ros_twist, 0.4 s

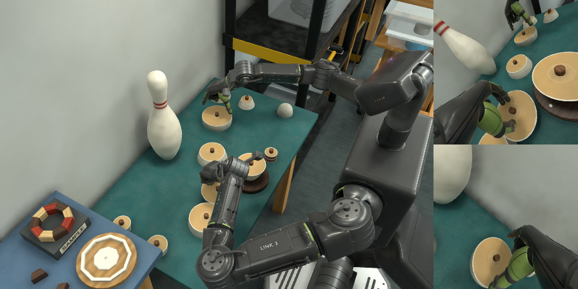R 633 -242 79, 0 0 -100, 100 0 0, 71, tips 15 -12 123, 15 105 124, 6 44 74, -10 40 66, -22 39 60. L 457 80 62, 0 0 -100, -90 44 0, 39, tips 15 -19 124, 24 -72 125, 6 -73 125, -10 -40 66, -21 -39 60. Base. Camera 78 777 1128, 32 -59 -74, -88 -47 -1

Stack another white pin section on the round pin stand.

right_twist: {linear: {x: 0.000, y: 0.000, z: 0.000}, angular: {x: 0.00, y: 0.00, z: 0.00}}
right_gripper: {position: 0.072}
right_thumb: {thumb_x: 0.000, thumb_y: 0.000, thumb_z: 0.000}
right_index: {index_x: 0.000, index_y: 0.000, index_z: 0.000}
right_middle: {middle_x: 0.000, middle_y: 0.000, middle_z: 0.000}
right_ring: {ring_x: 0.000, ring_y: 0.000, ring_z: 0.000}
right_little: {little_x: 0.000, little_y: 0.000, little_z: 0.000}
left_twist: {linear: {x: 0.001, y: 0.002, z: -0.004}, angular: {x: 0.00, y: 0.00, z: 0.00}}
left_gripper: {position: 0.032}
left_thumb: {thumb_x: 0.000, thumb_y: -0.020, thumb_z: 0.000}
left_index: {index_x: 0.000, index_y: 0.006, index_z: 0.000}
left_middle: {middle_x: 0.000, middle_y: 0.008, middle_z: -0.002}
left_ring: {ring_x: 0.000, ring_y: -0.001, ring_z: -0.003}
left_little: {little_x: -0.001, little_y: -0.002, little_z: -0.001}
cmd_vel: {linear: {x: 0.000, y: 0.000}, angular: {z: 0.000}}
